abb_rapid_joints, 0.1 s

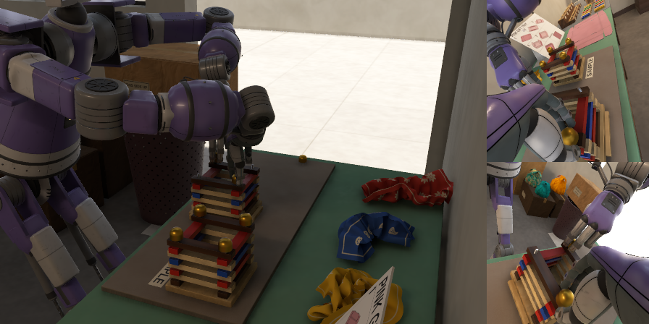R joints 105 22 -86 65 119 -81 -84, 517 -26 143, 0 0 -100, -55 84 0, 27, tips 15 26 124, 23 68 126, 6 68 125, -10 41 63. L joints 116 55 -107 127 68 -42 22, 413 77 141, -1 1 -100, -53 85 1, 27, tips 15 -26 124, 24 -68 125, 7 -68 125, -10 -40 66. Torso joints 445. Base. Camera 922 -1007 634, -34 85 -39, 93 37 1
T_ROB_R: MoveAbsJ [104.5,21.5,-85.9,64.6,118.5,-81.1,-84.2], vmax, fine, tool0;
T_ROB_R: g_MoveTo 26.7;
T_ROB_R: Set_thumb [14.8,26.0,124.3];
T_ROB_R: Set_index [23.3,67.8,125.7];
T_ROB_R: Set_middle [6.2,67.7,125.1];
T_ROB_R: Set_ring [-9.7,40.7,62.7];
T_ROB_L: MoveAbsJ [116.2,54.8,-107.3,127.0,68.2,-42.0,22.2], vmax, fine, tool0;
T_ROB_L: g_MoveTo 26.7;
T_ROB_L: Set_thumb [14.9,-26.2,124.0];
T_ROB_L: Set_index [24.0,-67.6,125.2];
T_ROB_L: Set_middle [6.9,-68.2,125.3];
T_ROB_L: Set_ring [-9.8,-40.4,65.5];
Set_torso [444.9];
Set_base [0.0,0.0,0.0];

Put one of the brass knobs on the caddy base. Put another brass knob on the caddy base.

T_ROB_R: MoveAbsJ [105.8,11.7,-87.0,50.2,117.8,-96.4,-106.6], vmax, fine, tool0;
T_ROB_R: g_MoveTo 26.2;
T_ROB_R: Set_thumb [14.9,25.9,124.3];
T_ROB_R: Set_index [23.3,67.5,125.6];
T_ROB_R: Set_middle [6.2,67.4,125.0];
T_ROB_R: Set_ring [-9.7,40.7,63.2];
T_ROB_L: MoveAbsJ [104.4,53.4,-95.1,133.7,47.0,-61.3,55.2], vmax, fine, tool0;
T_ROB_L: Set_thumb [15.0,-26.1,124.0];
T_ROB_L: Set_index [24.2,-66.9,125.1];
T_ROB_L: Set_middle [6.8,-67.8,125.3];
T_ROB_L: Set_ring [-9.8,-40.4,65.2];
Set_base [-0.1,0.0,0.0];
